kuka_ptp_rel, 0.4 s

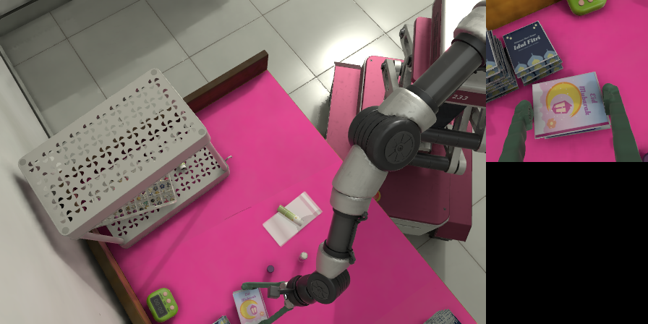R joints 42 103 43 46 58 -43 -76, 670 -427 463, 28 -58 -76, -89 -46 2, 90. Torso joints 86. Camera 710 -444 1632, -34 -6 -94, -18 98 0

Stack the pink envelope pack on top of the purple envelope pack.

PTP_REL {A1 -1.29, A2 2.51, A3 0.08, A4 -4.03, A5 0.95, A6 0.63, A7 -0.22}
GRIP(96.0)
